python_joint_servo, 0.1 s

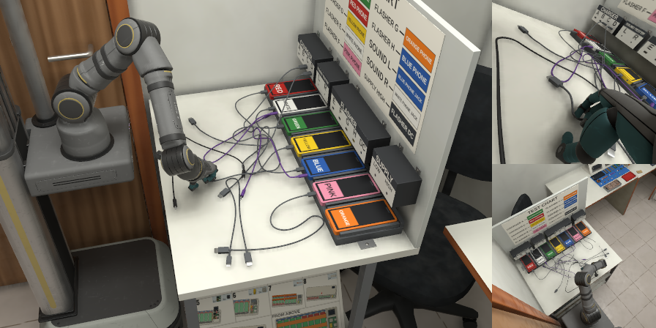R joints 10 43 -49 113 -106 -76 56, 355 -192 803, -13 20 -97, 87 50 -1, 16, tips 14 20 90, 14 59 91, 5 36 62. Torso joints 487. Base. Camera 253 -1234 1760, 16 74 -65, 97 -22 -1
arm.servo_j([0.167, 0.751, -0.847, 1.966, -1.851, -1.320, 0.973])
arm.gripper.move(0.016)
arm.move_thumb(0.014, 0.020, 0.090)
arm.move_index(0.014, 0.059, 0.091)
arm.move_middle(0.005, 0.036, 0.062)
torso.move(0.487)
base.move(0.000, 0.000, 0.000)

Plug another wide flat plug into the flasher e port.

arm.servo_j([0.257, 0.867, -0.805, 1.800, -1.923, -1.502, 1.146])
arm.move_thumb(0.014, 0.019, 0.090)
arm.move_index(0.015, 0.059, 0.092)
arm.move_middle(0.005, 0.037, 0.062)
